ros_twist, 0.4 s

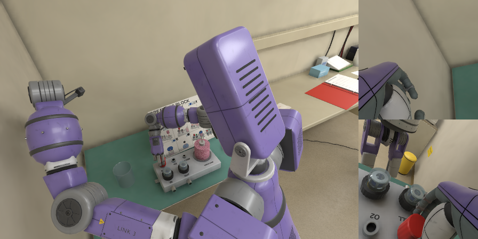R 482 -145 103, 0 1 -100, -67 75 1, 41, tips 15 19 124, 23 74 125, 6 75 125, -10 40 66. L 599 176 484, 0 0 -100, -100 1 0, 12, tips 17 -28 106, 17 -66 108, 6 -43 74, -10 -41 66. Base. Camera -41 357 910, 48 -63 -61, -82 -56 -7

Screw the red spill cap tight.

right_twist: {linear: {x: 0.001, y: 0.000, z: 0.001}, angular: {x: 0.00, y: 0.00, z: 0.02}}
right_gripper: {position: 0.034}
right_thumb: {thumb_x: 0.000, thumb_y: 0.012, thumb_z: 0.000}
right_index: {index_x: 0.001, index_y: -0.004, index_z: 0.001}
right_middle: {middle_x: 0.000, middle_y: -0.004, middle_z: 0.001}
right_ring: {ring_x: 0.000, ring_y: 0.000, ring_z: 0.000}
left_twist: {linear: {x: 0.000, y: 0.000, z: 0.000}, angular: {x: 0.00, y: 0.00, z: 0.00}}
left_gripper: {position: 0.012}
left_thumb: {thumb_x: 0.000, thumb_y: 0.000, thumb_z: 0.000}
left_index: {index_x: 0.000, index_y: 0.000, index_z: 0.000}
left_middle: {middle_x: 0.000, middle_y: 0.000, middle_z: 0.000}
left_ring: {ring_x: 0.000, ring_y: 0.000, ring_z: 0.000}
cmd_vel: {linear: {x: 0.000, y: 0.000}, angular: {z: 0.000}}
